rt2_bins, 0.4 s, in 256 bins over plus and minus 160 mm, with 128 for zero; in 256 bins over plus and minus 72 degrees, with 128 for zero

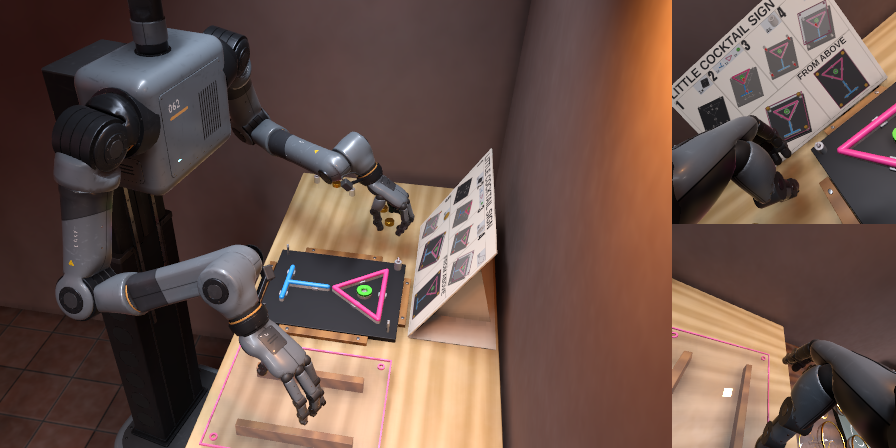R 481 -335 170, 0 1 -100, 97 -26 0, 96, tips 17 -13 122, 29 106 123, 6 107 125, -18 107 121. L 474 263 95, 0 -1 -100, -99 -16 0, 30, tips 17 -23 123, 26 -70 125, 6 -70 125, -13 -40 67. Base. Camera 798 -937 1006, -29 75 -59, 93 37 1

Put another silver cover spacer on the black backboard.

0 128 128 128 128 128 128 0 128 128 128 128 128 128 128 128 128 128 128 128 90 177 124 128 128 156 175 128 128 128 128 128 128 128 128 128 128 128 128 128 128 128
